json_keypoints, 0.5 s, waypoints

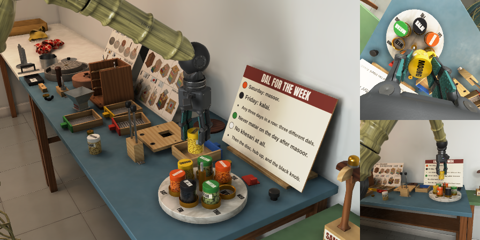R 717 -472 205, -1 1 -100, -46 89 1, 46. Base. Camera 176 -1436 757, 41 81 -41, 88 -47 -4
{"arm": {"points": [717.6, -472.4, 325.3, 732.1, -500.9, 205.0, 701.7, -442.3, 205.6]}, "base": [0.0, 0.0, 0.000]}

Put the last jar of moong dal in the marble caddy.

{"arm": {"points": [767.4, -553.8, 293.2, 786.9, -577.2, 173.2, 747.8, -530.2, 173.3]}, "base": [0.1, 0.0, 0.000]}
